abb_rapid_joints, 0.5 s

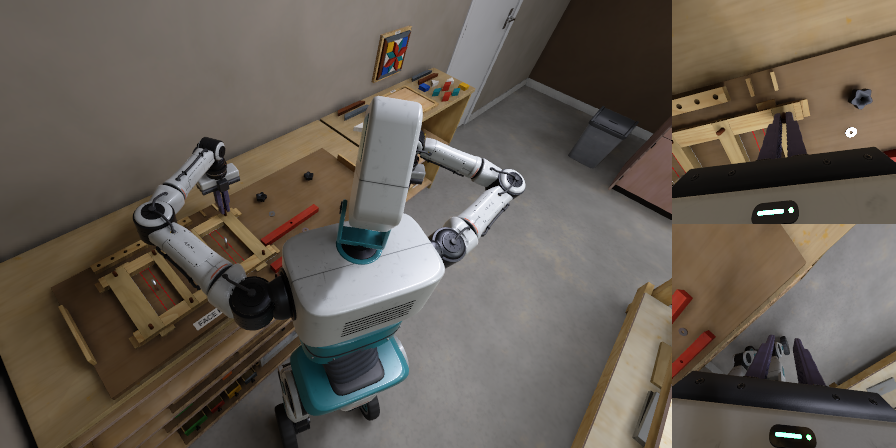R joints 108 70 -89 122 -76 101 -101, 359 -300 156, 0 0 -100, -43 -90 0, 35. L joints 95 36 -96 72 95 -89 54, 565 246 72, 0 0 -100, 30 -95 0, 9. Torso joints 370. Base. Camera -300 267 984, 57 -31 -76, -36 -93 11
T_ROB_R: MoveAbsJ [107.5,70.0,-89.5,122.4,-75.7,100.9,-101.0], vmax, fine, tool0;
T_ROB_R: g_MoveTo 35.4;
T_ROB_L: MoveAbsJ [95.1,36.0,-95.6,72.5,94.8,-88.8,53.8], vmax, fine, tool0;
T_ROB_L: g_MoveTo 8.8;
Set_torso [370.2];
Set_base [0.0,0.0,0.0];

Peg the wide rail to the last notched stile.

T_ROB_R: MoveAbsJ [107.4,70.0,-89.6,122.4,-75.9,100.8,-101.0], vmax, fine, tool0;
T_ROB_L: MoveAbsJ [94.4,36.1,-97.0,72.6,94.8,-86.9,53.9], vmax, fine, tool0;
T_ROB_L: g_MoveTo 0.0;
Set_torso [371.3];
